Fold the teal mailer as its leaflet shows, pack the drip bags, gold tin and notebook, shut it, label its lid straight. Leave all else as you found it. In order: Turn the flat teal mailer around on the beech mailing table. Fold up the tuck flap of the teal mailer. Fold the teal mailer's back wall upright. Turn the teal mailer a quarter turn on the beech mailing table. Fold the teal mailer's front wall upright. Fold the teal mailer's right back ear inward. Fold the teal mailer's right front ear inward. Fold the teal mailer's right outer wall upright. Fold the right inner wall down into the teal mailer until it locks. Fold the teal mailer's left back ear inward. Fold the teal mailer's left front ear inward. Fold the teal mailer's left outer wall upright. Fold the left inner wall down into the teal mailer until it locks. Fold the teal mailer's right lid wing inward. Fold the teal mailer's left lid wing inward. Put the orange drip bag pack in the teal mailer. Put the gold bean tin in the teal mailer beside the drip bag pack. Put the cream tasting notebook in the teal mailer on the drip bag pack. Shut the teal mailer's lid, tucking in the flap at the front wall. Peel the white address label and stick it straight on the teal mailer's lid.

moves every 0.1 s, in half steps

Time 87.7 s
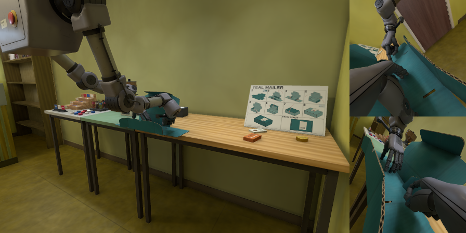C512 R485583525494595529480470593000t533578595i526610622m505540564r489538558l473537555e447524427 L437582557506600505416502554096t515511623i526394624m505392625r484394622l460398603e378506506

R540496427502482500500 Lm500504502
R531498413502488500500i500500499
R520496400504498501500 Lm500504502
R510496389503506503500 Lm500504502
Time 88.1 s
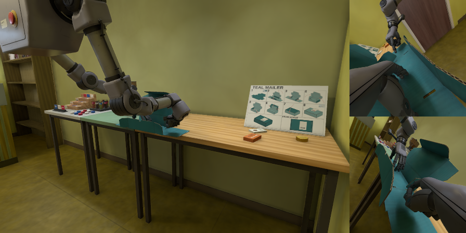C512 R492581508491595531473468591000t533578595i526609621m505540564r489538558l473537555e454525412 L437582556506600505416502554096t515511623i526394624m505392625r484394622l460398603e378506506

R503496385503510503500
R493496389501512502500 Lm500505502
R481500397502514500500
R470502417502514500500
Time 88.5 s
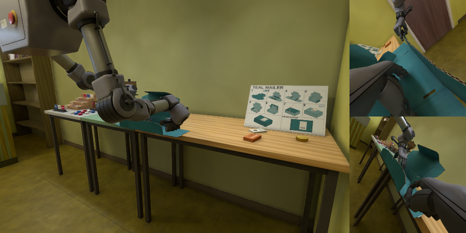C512 R491580486493594533481466592000t533578595i526610621m505540564r489538558l473537555e453524386 L437582556506600505416502554096t515511622i526394624m505393625r484394622l460398603e378506506

R457506438500510500500
R452508468500508500500 Lm500505502
R454508495 Lt501496501
R467508517
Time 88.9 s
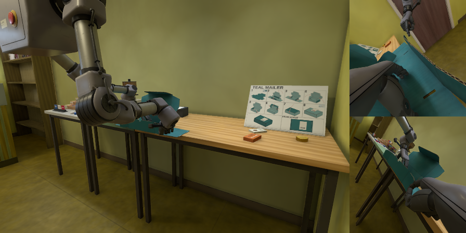C512 R482581479495594534487466593000t533578595i526610621m505540564r489538558l473537555e444523377 L437582556506600505416502554096t515511622i526394624m505393625r484394622l460398603e378506506

R486506532500498502500
R507504539500494502500
R525500543498490500500 Lt501497501m500506503
R535496551498484500500
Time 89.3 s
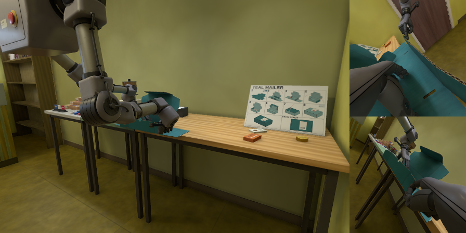C512 R482582487494594534483466592000t533578595i526610621m505540564r489538558l473537555e444526386 L437582556505600505416502554096t515511622i526394624m505393625r484394622l460398603e378506506

R533492559496478499500
R528492562493472496500
R516492563491470496500
R505494559489466495500i500501500
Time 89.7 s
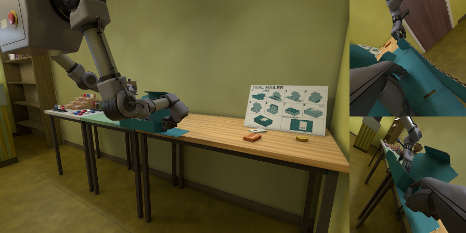C512 R488581500490595528465470589000t533578595i526608621m505540564r489538558l473537555e453526405 L438582556506600505416502554096t515511623i526394624m505393625r484394622l460398603e378506506

R493496556487464495500
R482498549487464493500
R474500541487466493500i500502500
R465502533489466493500i500503499
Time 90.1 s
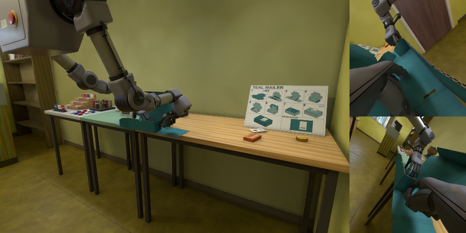C512 R485580511488598517442479579000t533578595i526608622m505540564r489538558l473537555e456522425 L438582556506600505416502554096t515511623i526394624m505393625r484394622l460398603e378506506

R460504523489466493500 Lm500506502
R460506513491472494500i500503499
R468506505493480494500
R478506497497488495500
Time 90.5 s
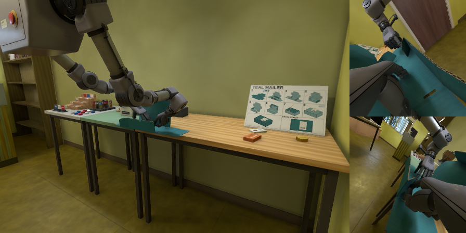C512 R478581515490599509426487566000t533578595i527611621m505540564r489538558l473537555e453520436 L438582556506600505416502554096t515511623i526394624m505393625r484394622l460398603e378506506

R488502497499494498500i500501499
Ri500502499
Ri500501499
R499502496
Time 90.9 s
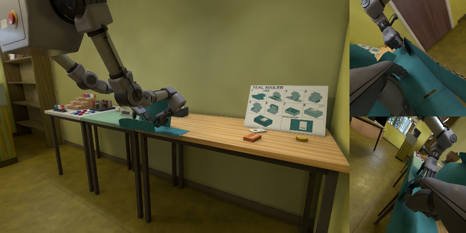C512 R476581515491599508425488565000t533578595i527612621m505540564r489538558l473537555e452520437 L438582556506600505416502554096t515511623i526394624m505393625r484394622l460398603e378506506

hold
Ri500499501 Lt500497500
hold
Lm500507503
hold
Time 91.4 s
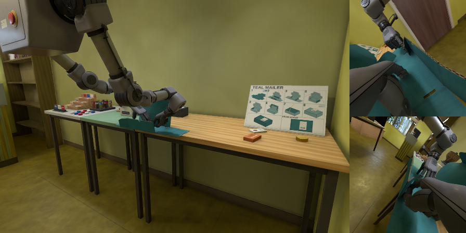C512 R476581515491599508425488565000t533578595i527611621m505540564r489538558l473537555e452520437 L437582556505600505416502554096t515511622i526394624m505393625r484394622l460398603e378506506

hold
R508504494500504502500
R518504492501510502500
R529504488505518503500 Lt500497501
R533506483507524506500
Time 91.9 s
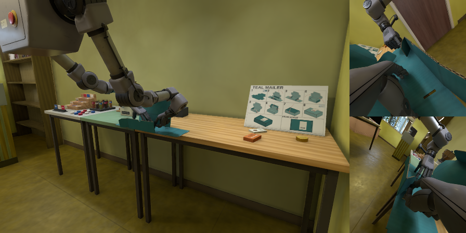C512 R480581514490599511430485570000t533578595i527611621m505540564r489538558l473537555e454520434 L438582556506600505416502554096t515511622i526394624m505393625r484394622l460398603e378506506

R534508471508528508500
R533506458512530509500 Lm500507503
R530504443516528510500
R527502430518526510500 Lt500496501
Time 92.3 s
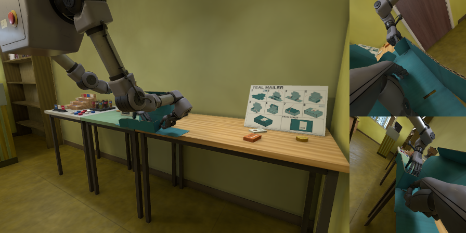C512 R487582507487597521447475581000t533578595i527611621m505540564r489538558l473537555e457523419 L438582556506600505416502554096t515511622i526394624m505394625r484394622l460398603e378506506

R520500423520524513500i500499500
R513502419521524513500
R502508424524524512500
R489516436524524510500
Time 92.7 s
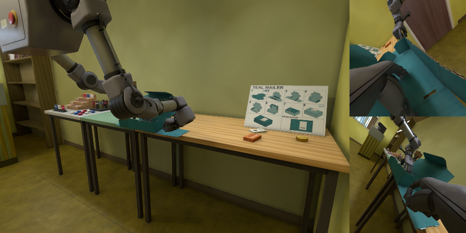C512 R490582492484591538464459584000t533578595i526610622m505540564r489538558l473537555e459523396 L438582556506600505416503554096t515511623i526394624m505394626r484394622l460398603e378506506

R475526449525524508500
R469532458525524508500 Lm500507502
R465542467523526507500
R467548474519526505500
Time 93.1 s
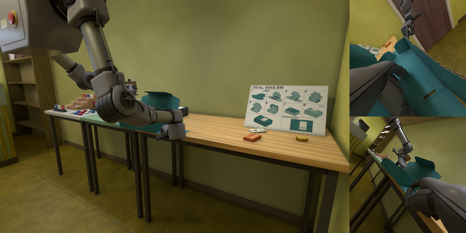C512 R484588484488582556482443580000t533578595i526610621m505540564r489538558l473537555e455522382 L438582556506600505416502554096t515511623i526394624m505394625r484394622l460398603e378506506

R470554487518526504500
R475558494514524503500
R484548500510518500500
R489534502506512499500
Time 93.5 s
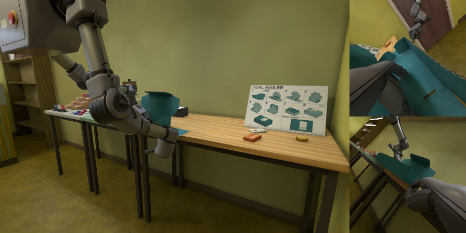C512 R479598484497575566496434575000t533578595i526610621m505540564r489538558l473537555e450524385 L438582556506600505416502554096t515511623i526394624m505394625r484394622l460398603e378506506

R496518499
R498506500502502500500
R499502496
Lt501497501
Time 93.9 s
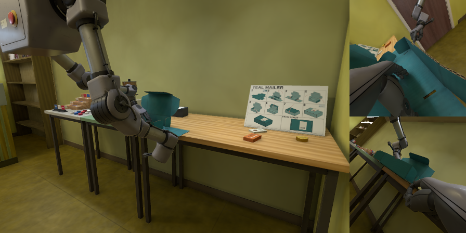C512 R479601484499574567498433574000t533578595i526610621m505540564r489538558l473537555e450525387 L438582556506600505416502554096t515511623i526394624m505394625r484394622l460398603e378506506

hold
hold
Lm500506503
hold
hold
hold
Lm500506502
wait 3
R503500505
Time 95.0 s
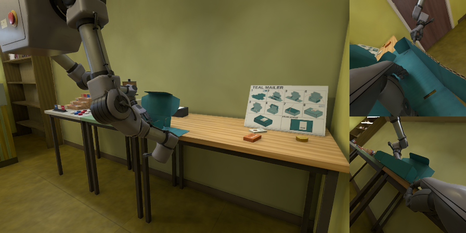C512 R479601484498574567498433574000t533578595i526610621m505540564r489538558l473537555e450525387 L438582556506600505416502554096t515511623i526394624m505394625r484394622l460398603e378506506

R509498514
R516496528
R522494538
R523486540498498500500
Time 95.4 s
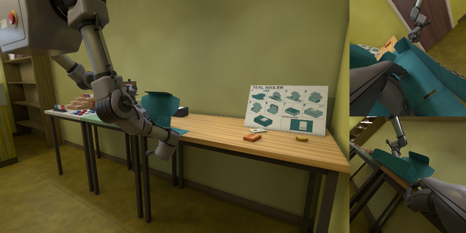C512 R482600490498574567498433574000t533578595i526610621m505540564r489538558l473537555e452525392 L438582556506600505416502554096t515511623i526394624m505394625r484394622l460398603e378506506

R523476534498496500500
R519464523498492500500
R515458516496486499500i500502499 Lt499497500
R511456513494478501500i500504498
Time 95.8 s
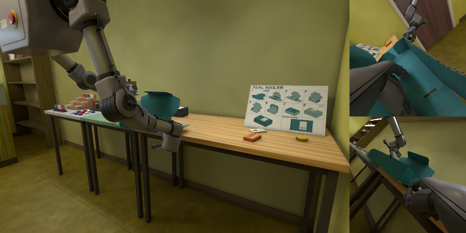C512 R486593496494575566493434575000t533578595i526606623m505540564r489538558l473537555e454525394 L438582557506600505415502553096t517510623i526394624m505394625r484394622l460398603e378506506

R509456513494470501500 Lt498497500
R509458514492466498500i501506498 Lm500506503
R504464517492466498500 Lt498498501
R499468520492466498500i501507498 Lt497498501
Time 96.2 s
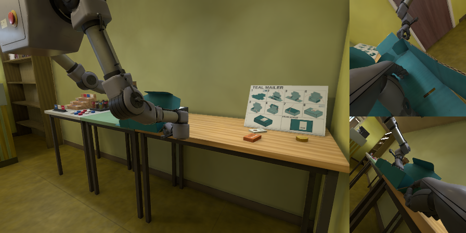C512 R487585499481579559475438575000t533578595i526607622m505540564r489538558l473537555e460523399 L438582557505600505415502553096t517510623i526394624m505393625r484394622l460398603e378506505

R497472522492464498500i501507497
R492474525492464498500i501507497 Lt497497500
R492476527494464499500i501507497 Lm500506502
R495470528494466499500
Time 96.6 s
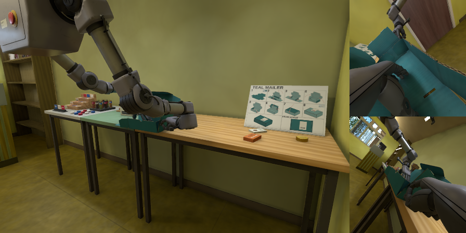C512 R486580504469582549455442569000t533578595i526610621m505540564r489538558l473537555e466521411 L438582556506600505415502553096t516510623i526394624m505393626r484394622l460398603e378506505

R502462527497466497500
R504456528497468497500 Lt497497501
R501454531498470500500
R494458535498470500500i500503499
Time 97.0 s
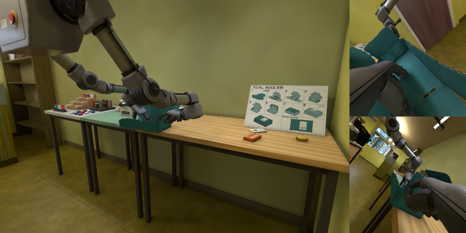C512 R487571510460583539440445558000t533578595i527611621m505540564r489538558l473537555e471516425 L438582556506600505415502553096t515510623i526394624m505394625r484394622l460398603e378506505

R489464537498472500500
R487474528498480500500i500502499 Lt498497500
R487482520498486500500
R490494508
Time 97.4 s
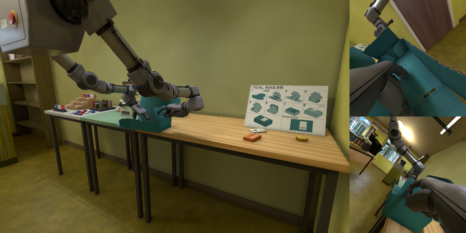C512 R485565516455584531431445548000t533578595i527611621m505540564r489538558l473537555e474510438 L438582556506600505415502553096t515510623i526394624m505394625r484394622l460398603e378506505

hold
Ri500502500
hold
hold
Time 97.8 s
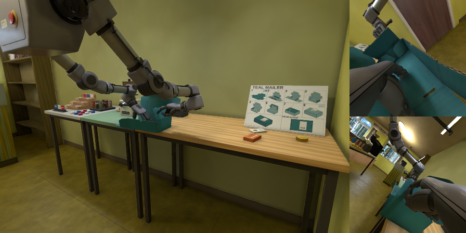C512 R485564517455584531431445547000t533578595i527611621m505540564r489538558l473537555e474509439 L438582556506600505415502553096t515510623i526394624m505393625r484394622l460398603e378506505

Rt500499501i500499500
Rt499486515i500498501m500498510r500498504l500499500
Rt495460529i500496502m500508537r501497522l501496512
Rt488436530i500496503m500536556r499523556l500504538
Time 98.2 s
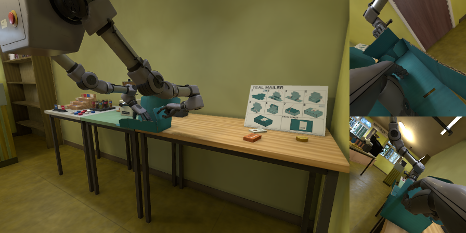C512 R485564517455584531431445547003t531556615i526610622m505540587r489534571l474533561e474509439 L438582556506600505415502553096t515510623i526394624m505393625r484394622l460398603e378506505

Rt486431517i500500501m500559549r496560559l493536553
Rt487448503i500497501m500553526r495565540l487565538
Rt492469497i500496502r496545511l487562512 Lt499498501
Rt496484497i500496502m500515500r499516499l493532496
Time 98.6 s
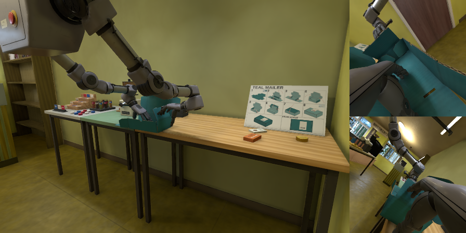C512 R485564517455584531431445547093t516493625i526606624m505597625r485597623l462595607e474509439 L438582556506600505415502553096t515510623i526394624m505394625r484394622l460398603e378506505

Rt498492498i500498501m500510500r499511498l498511496
Rl499505497
hold
Rm500503500
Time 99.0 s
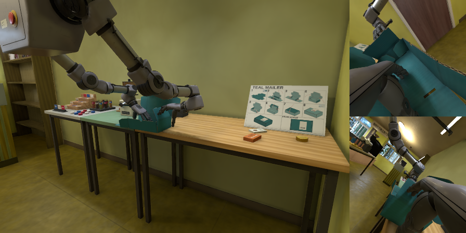C512 R485564517455584531431445548096t515488623i526604625m505604625r484606621l460602603e474509438 L438582556506600505415502553096t515510623i526394624m505394625r484394622l460398603e378506505

R496502499t500502501i500497501m500499500r500498500l500500501 Lm500506502
R495502505499498498500t500504501i500496501m500496500r501494500l501497502
R491500512495496495500t500505501i500495500
R487498520494494490500t500505501m500496500r500495500l501497502 L486526489
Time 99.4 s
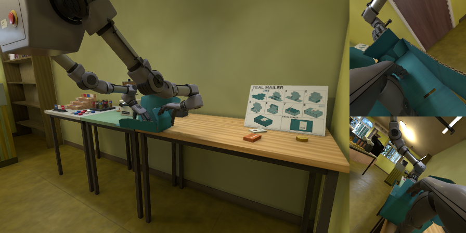C512 R484564518456585529429448547093t515492624i525600626m505601625r484601621l461598605e474509440 L438582556506600505415502553096t515510623i526394624m505394625r484394622l460398603e378506505

R483496527493494488500t500506501i500499500m500499500r500495500l501497502
R483496529493496488500t500519503i500493502m500496500l501497502 Lt500497500
R483498527493496488500t500525502i499489502m500495500r500496500l501496502
R486502517494498490500t501534499i499483502m500492500
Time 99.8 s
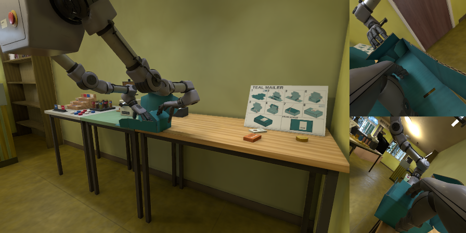C512 R482563524462589523423455546065t515513627i525592627m505595625r485596621l462595607e471507446 L438582557505600505415502553096t515510623i526394624m505393625r484394622l460398603e378506505

R489504510496500493500t501527496i499485501m500492500r500498500
R491508502495500495500t501521495i499486500m500492500r500496500l501497501 Lt500497501
R492508500495500495500t499483499i500497498m500492500r501487500l502491502
R494508501497500495500t499474501i500502497m500497500r501492500l501493502
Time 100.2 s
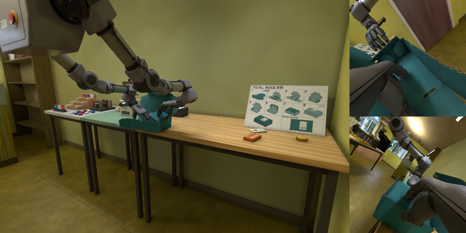C512 R481563525465591521422459547042t516527624i524581627m505585625r486588621l463588609e469507448 L438582557505600505415502553096t515510623i526394624m505393625r484394622l460398603e378506506

R493508503497500493500t499480501i500499496m500495500r501490500l502491501
R491506502t500490500i500502498m500499500r500499500l500498500
R491506502497500495500m500501501 Lt500497501
R492508500t500497500i500503502m500503501 Lm500507503
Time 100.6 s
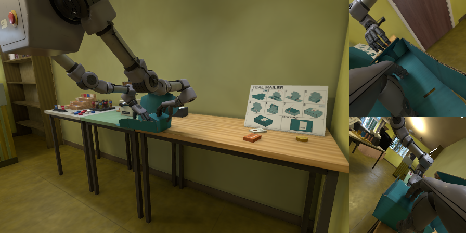C512 R480564526468593519420462547058t515510625i524584624m505582625r486584621l464584609e467507448 L438582556505600505415502553096t515510623i526394624m505394625r484394622l460398603e378506506

R491508502497500495500t500500499i500499502m500501501r500499500l500499500 Lt500498500
R491508504497500495500t500501500i500498501m500501501
R489508504495502495500t500501500m500499501l500498500
R489508504495502495500i500500499m500501501r500497500l501497500 Lt500497501
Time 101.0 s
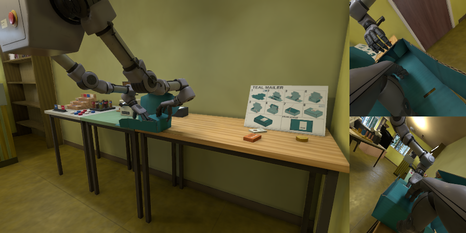C512 R479564527470594518420465548056t515511625i524582625m505581625r486583621l464583609e466508449 L438582557506600505415502553096t515510623i526394624m505393625r484394622l460398603e378506506

R491512504496500493500t500507500i500498500m500499501r500497500
R492520506494500490500t501516498i500494500m500498500
R492524508492500490500t501525496i499488499m500495500
R494526509492500490500t500497500i500499500m500500501
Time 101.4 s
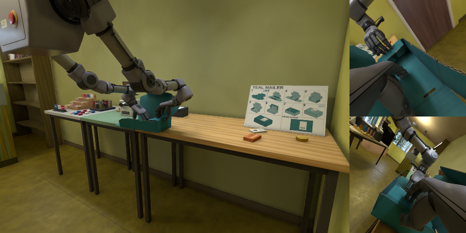C512 R478566529475596515418471549033t516529622i523577625m505577623r486580621l465581609e464507452 L438582557506600505415502553096t515510623i526394624m505394625r484394622l460398603e378506506

R497524505492500490500t499489501m500502502 Lt499498500
R498522500i500504501m500504503
R497518495495502495500
Rm500502503
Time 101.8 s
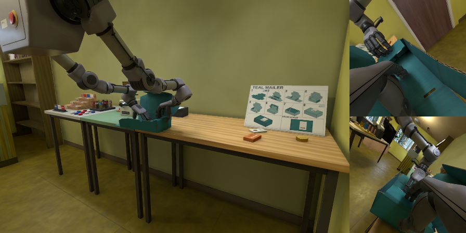C512 R479567530478597514417474549051t515514624i524580626m505581624r486580621l465581609e463505454 L438582557506600505415502553096t515510623i526394624m505393625r484394622l460398603e378506506

Rm500501503 Lt499497501
hold
hold
Rm500499502
Lt499498500
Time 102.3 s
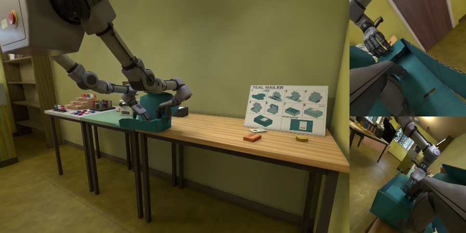C512 R479567530478597514417474549052t515514624i524581626m505582625r486580621l465581609e463506454 L438582557506600505415502553096t515510623i526394624m505394625r484394622l460398603e378506506

Ri500499500
Rm500498502
Lt499497501
Rm500498502 Lt499498501m500507502
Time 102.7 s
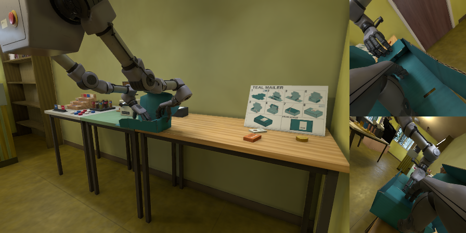C512 R479567530478597514417474549052t515514624i523580626m505581625r486580621l465581609e463506454 L438582557506600505415502553096t515510623i526394624m505394625r484394622l460398603e378506506

hold
hold
Rm500498501 L487522487m500506502
L486516489
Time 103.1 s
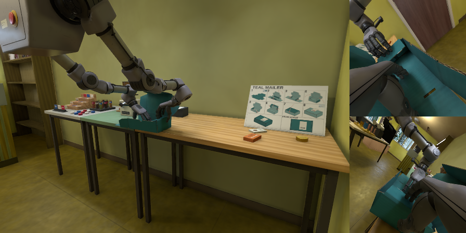C512 R479567530478597514417474549052t515514624i523580626m505581626r486580621l465581609e463506454 L438582556505600505415502553096t515510623i526394624m505394625r484394622l460398603e378506505

Rm500497501 L486506489
L486494489
L490478491t501501500
L492464498499498504500t501501500i500503501m500504499r500503500l500502501
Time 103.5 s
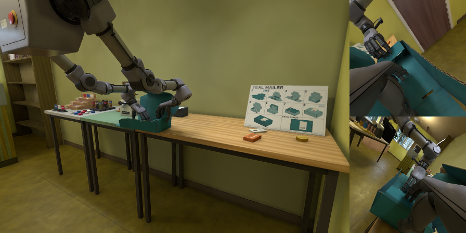C512 R479567530478597514417474550051t515514624i523580626m505580625r486580621l465581609e463506454 L436578555503600505415500553096t515509624i526394624m505400627r484394622l460398603e377508503

Rm500497501 L487460503493492504500t501503500i500501501m500497499r500501500l500501500
L478466507486486505500t500501500i500502501m500497498r500502500l500501501
L469472511481480504500m500496499
L462480514478476505500t500498501i500502501m500499500r500502500l500502501
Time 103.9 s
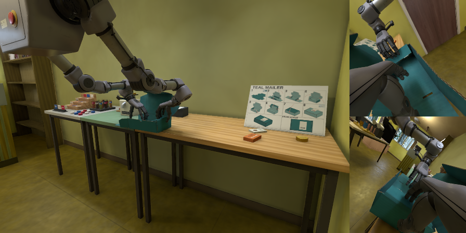C512 R479567530478597514417474550051t515514624i523580626m505580625r486580621l465581609e463506454 L431571557500600495410502543096t515510623i526397625m505397625r484396622l461400604e374510503

L459484517476474505500l500501501
Rm500497501 L459482517474472504500t500498501i500502501m500502500r500502500l500499500
R496516493 L457482517474470504500t500494502i500503501m500501500l500500501
L457484517474470506500t500498501i500499500r500502500l500499499
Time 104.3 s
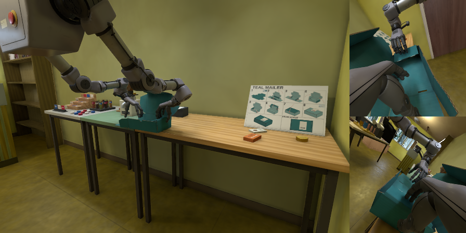C512 R479567530478597514417474550051t515514624i523580626m505580625r486580621l465581609e463506454 L423567560500597477403505523093t515507625i525399626m505398626r484398622l461401605e367510508

L457484515474472504500i500502500m500502500r500502500l500502501
L459484517476474505500t500493502r500503500l501502501
Rm500497501 L457486517476472505500t500501500i500498500m500501500r500502500l500499500
L459484517474472504500t500498500i500498499m500503500r500503500l500501500
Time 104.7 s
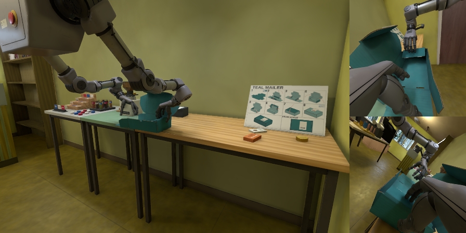C512 R479567530478597514417474550051t515514624i523580626m505580625r486580621l465581609e463506454 L415563563503592460400504502088t515504625i525401627m505399626r485401621l461401605e359511512

L459484515474472504500t500501499m500503500
Rm500497501 L465482518475472502500t500498499i500502499m500504499r500503500
L475484519478472499500i500503499l500502501
L487486520479472495500t500494501i500503500m500502500r500502500l501504502
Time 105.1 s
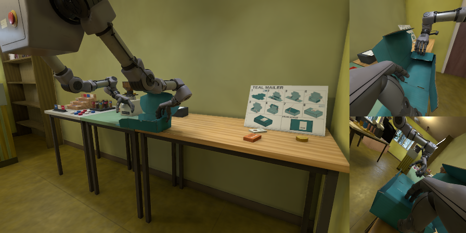C512 R478567530478597514417474550051t515514624i523580626m505580625r486580621l465581609e463506454 L409559567512584447402502481084t515502624i525403625m505404625r485404621l461403605e351510515

L499486520477472493500t500481501i499510501m500506500
L509486521478472489500t500499500i500503500m500502500r500502500l501503502
L513486522479472487500t500498500i500502500m500501500
L511488521478472489500t500499499i500502499m500502500r500502500l500502501
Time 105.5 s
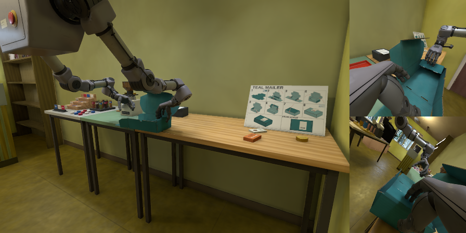C512 R479567530479597514417475550051t515514624i523580626m505580625r486580621l465581609e463506454 L412555572530572438408505461074t515496625i525408626m505406625r485406621l462406607e348508518

L511486521480470489500t500504499i500499500m500501500r500502500
L511486521480470487500t500504499i500500499m500502500r500502500l500501500
L512488519479472487500t499505499i500499500r500502500l500501501
L514486520479470487500t500501500i500499500r500502500l500502501
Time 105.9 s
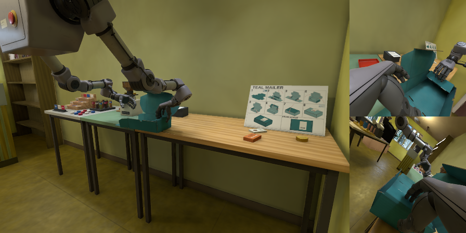C512 R479567530479597514417475550051t515514624i523580626m505580625r486580621l465581609e463506454 L415551577550559436419505442075t515498624i525409625m505408625r485408621l462407608e345508519

L514486520478470489500t500499500i500501500m500501500
L512488519480472489500t500498500i500502500m500502500r500502500l501500500
L515488524482474490500t500494500i500503500l500501500
L518490527484478490500t500499500
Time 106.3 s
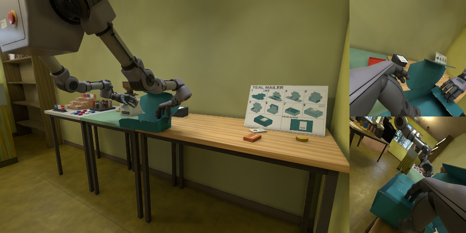C512 R478567530479597514417475550051t515514624i523580626m505579625r486580621l465581609e463506454 L419548582566546440432502426070t515495624i524410625m505410625r485410621l463411609e343509518

L527494533487484493500
Rm500498501 L535496533493490494500
L544498523
L550500506
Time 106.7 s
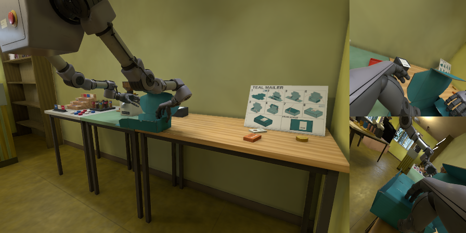C512 R478567530479597514417475550051t515514624i523580626m505579625r486580621l465581609e463506454 L428547588571540442437501422070t515496624i524411625m505410625r485410621l464414610e350503524

L550502487
L547502476
L535504475
L525500483
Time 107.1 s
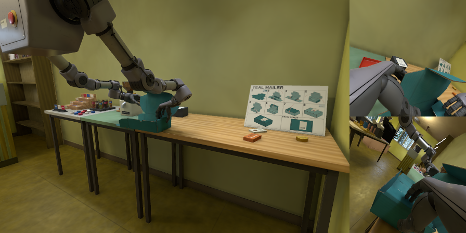C512 R479567530479597514417475550051t515514624i523580626m505580625r486580621l465581609e463506454 L437547584571541443437500422070t515496624i524411625m505410625r485410621l464414610e356503522

L507500487
L497502485
L491504477
Rm500499501 L490500475
